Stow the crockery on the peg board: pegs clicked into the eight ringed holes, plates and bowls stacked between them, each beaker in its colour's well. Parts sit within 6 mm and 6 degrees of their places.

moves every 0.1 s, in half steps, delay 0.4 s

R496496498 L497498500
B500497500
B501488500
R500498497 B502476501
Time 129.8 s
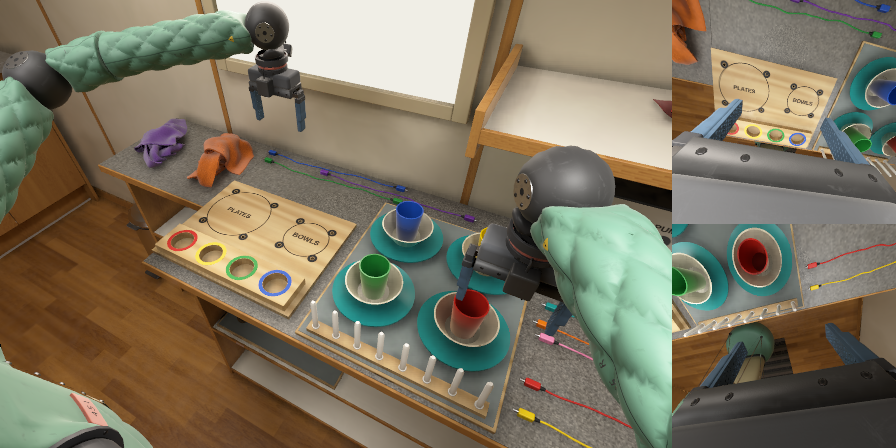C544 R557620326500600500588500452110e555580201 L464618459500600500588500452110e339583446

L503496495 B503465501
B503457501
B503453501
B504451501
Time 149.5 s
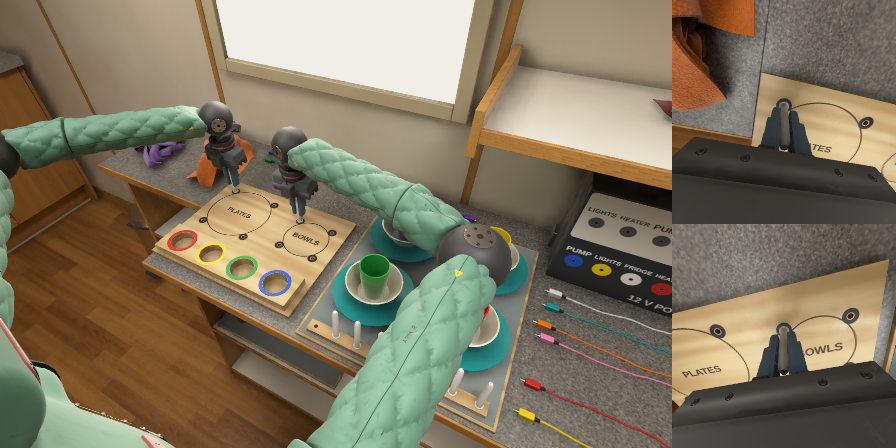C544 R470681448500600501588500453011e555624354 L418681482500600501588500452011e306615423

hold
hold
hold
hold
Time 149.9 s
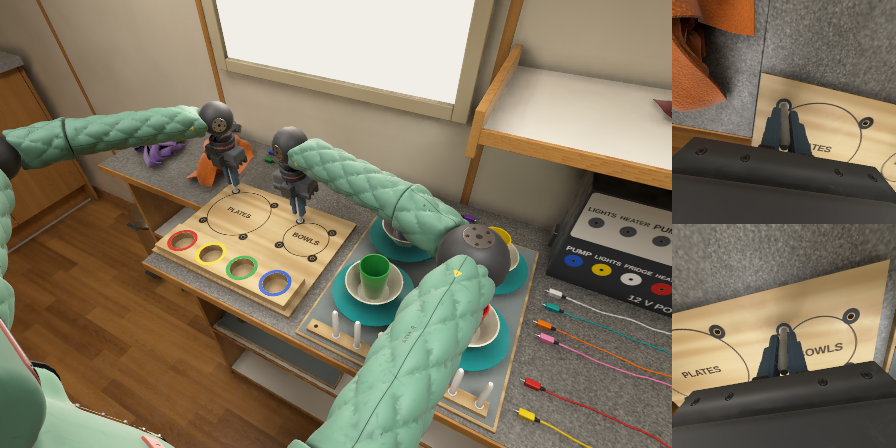C544 R470681448500600500588500453011e555623354 L418681482500600499588500452011e306615423

hold
L499492496
hold
hold
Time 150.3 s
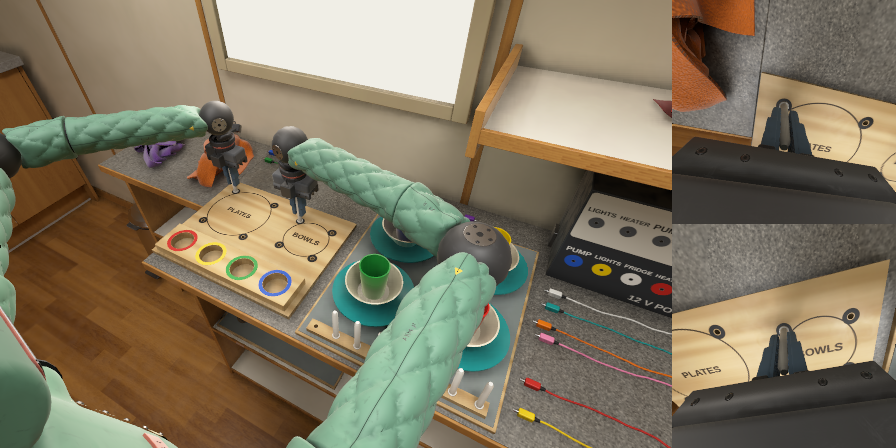C544 R470681448500600500588500453011e555623353 L418681482500600500588500452011e306614423

hold
L500494497
R500498497500502500515 L500496497500500500515
hold
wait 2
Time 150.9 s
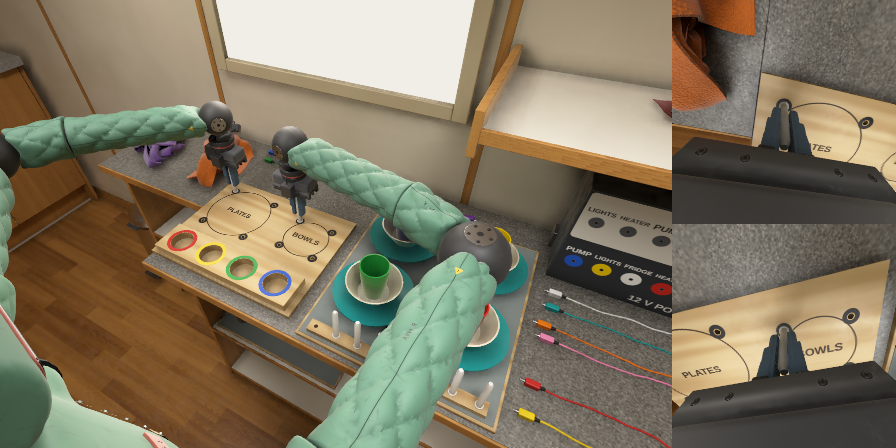C544 R470681448500600500588500453011e555623353 L417681482500600500588500452011e306614422

R502496499 L500496497
R500484497 L500482497
R500466497 L500462497
R502438496 L500430497
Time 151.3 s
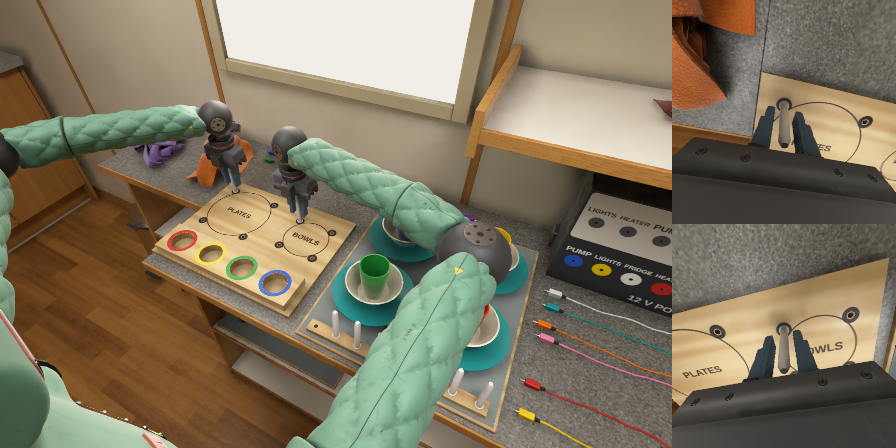C544 R470681448500600500588500452026e555623353 L417681482501600500588500452026e306614422

R503416495 L502406496
R506408488 L509404482e517470505
R511414478 L519414469
R526432456 L534434444
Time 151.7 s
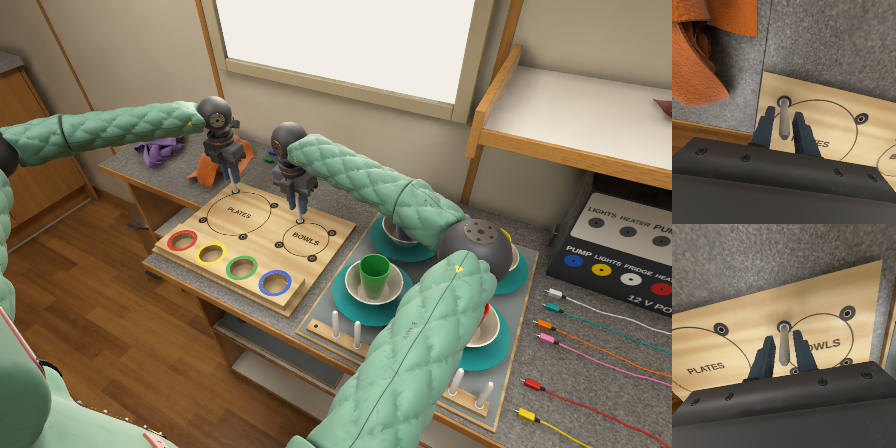C544 R470675448500600500588500452026e555620353 L417674482501600500588500452026e305612422

R538446436498498501504 L548450422498500501504
R550460418 L556466408e530484512
R553472410500500500500 L560476402e534486513
R554484407 L560486402e538488515
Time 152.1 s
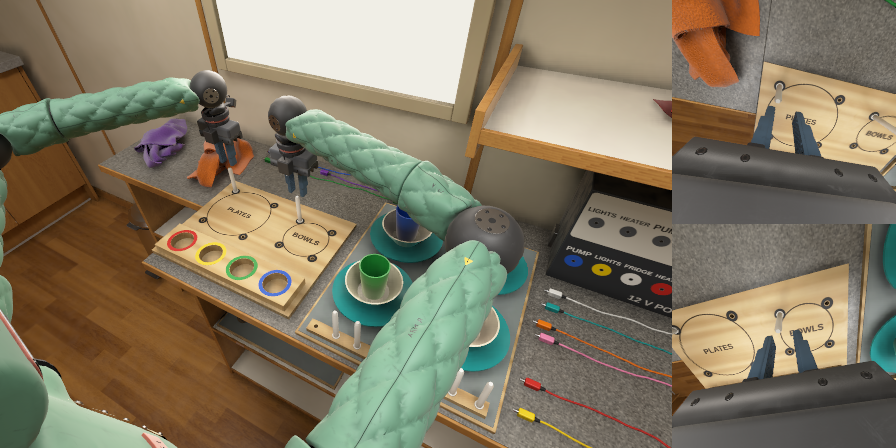C544 R473658443501600500588500452026e559611350 L421657476501600500588500452026e307606422

R554488407 L560490402e542490517
R554492407 L560492402e545488517
R555494406 L560492400e551486518
R555494406 L559492401
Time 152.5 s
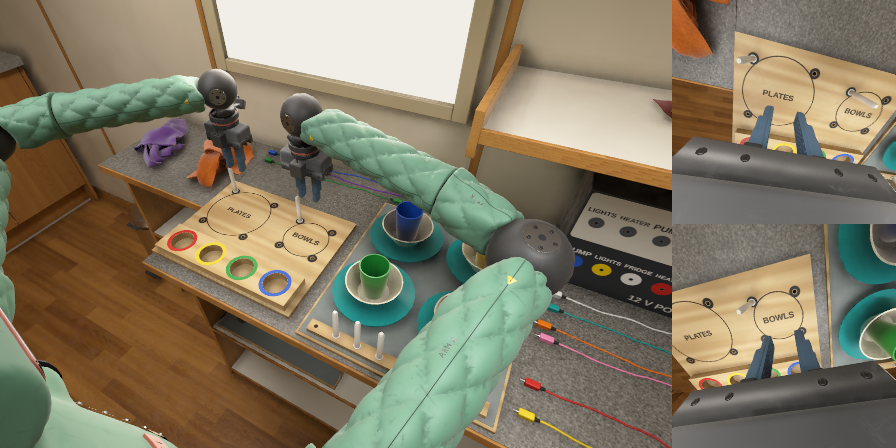C544 R485652424500600501588500452030e572609337 L434652455500600500588500452030e311602423

R554492407e553508423 L560492402
R554492407e549506421 L560492402
R554492407e548508417 L560492402
R554494407e544512415 L558492404
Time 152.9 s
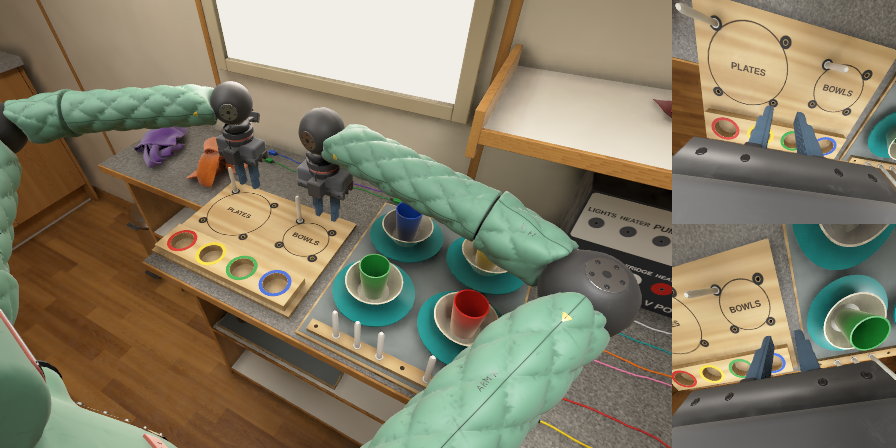C544 R496651405500600501588500452030e585610320 L447651435500600500588500452030e320598426

R555492409e544510408 L560492402
R555492409e540510406 L559492401
R554492407e535512404 L560492402
R552494406e535514397 L559492401
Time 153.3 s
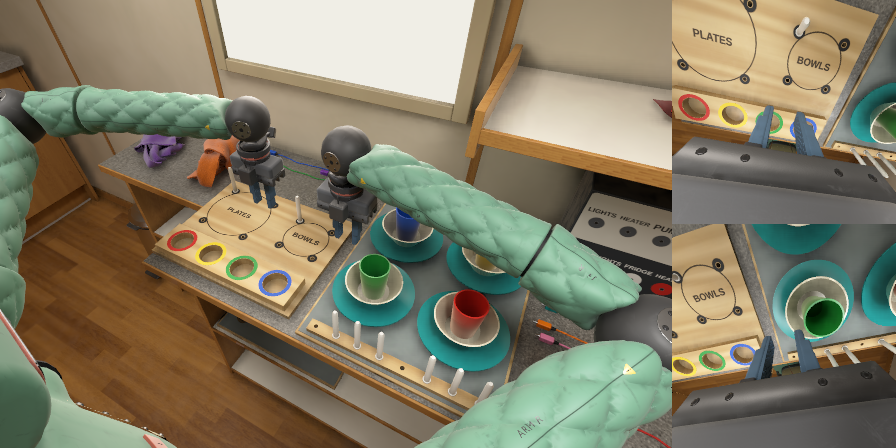C544 R506650388500600501588500452030e596610301 L458650417500600500588500452030e333594429

R554494407e529514396 L559494401
R552496409e525518395 L558494404
R552498409e520518391 L557496405
R551502410e516518386 L557500405
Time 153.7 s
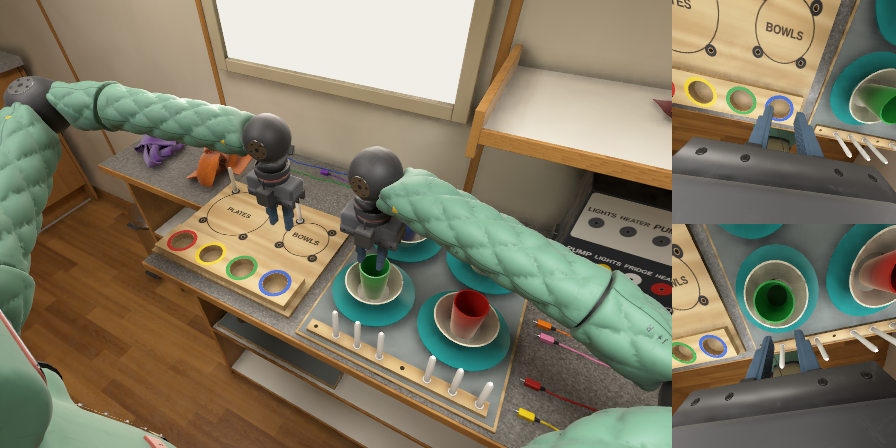C544 R519649367500600501588500452030e604611280 L472649395500600500588500452030e350589431

R552504412e511518383 L557504405
R550512413 L555510403
R546518417 L554516407
R535530435 L545528425e591504488
